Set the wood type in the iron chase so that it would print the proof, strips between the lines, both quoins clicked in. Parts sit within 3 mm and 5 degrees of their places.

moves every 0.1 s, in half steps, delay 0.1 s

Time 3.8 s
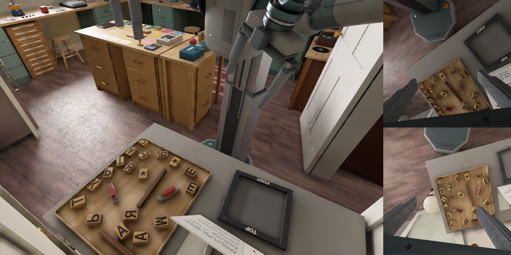C541 R455548408500600500559500419128e434493490 L535575377481595523550530418128e633512362

L457554577544496530500
Re502502492 L458550574542492530500e507714489
L460548572542490528500e509718506
L462546571544486528500e511704528
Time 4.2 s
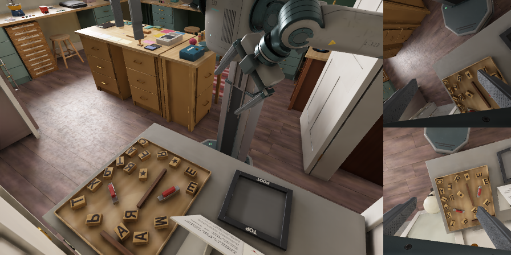C541 R455548408500600500559500419128e434493490 L527585390465582546542557430128e635541358

L460548574552480530500
L454552581560474532500
L448556587567464535500
L444556586574456534500
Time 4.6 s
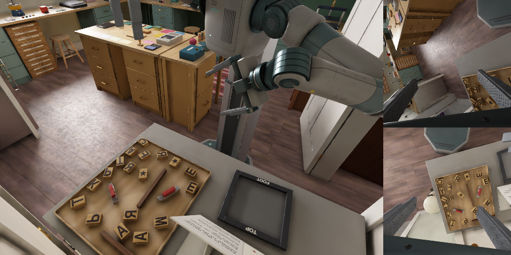C541 R455548408500600500559500419128e434493490 L520593401447559561536581454128e638576365

L445556583577448531500
L447556575580444527500
R499498504 L451556568579438523500
L455558560580434519500e529614756
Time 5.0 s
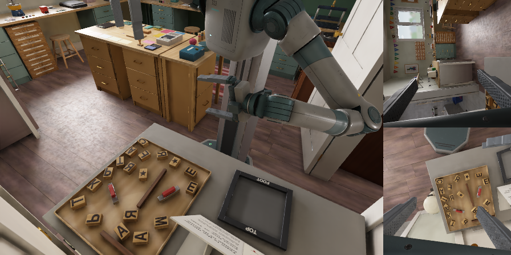C541 R455548408500600500559500419128e434493490 L511603415423519561525597501128e643611394

L460560556579430513500e527574754
L468562551579426507500e517546761
L476562545572430503500e507524744
L484550537560440500500
